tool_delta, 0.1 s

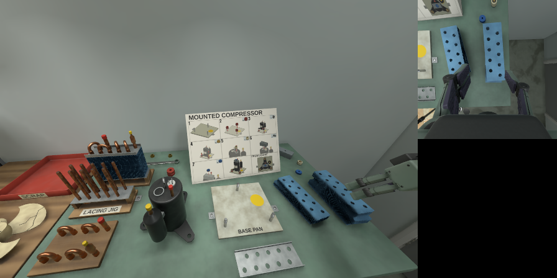R 458 339 259, -4 92 39, 100 1 7, 72. Base. Head 17 33. Camera 491, 0 54 84, 100 0 0

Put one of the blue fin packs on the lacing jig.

R492522502503509492500 B500500500 E499500
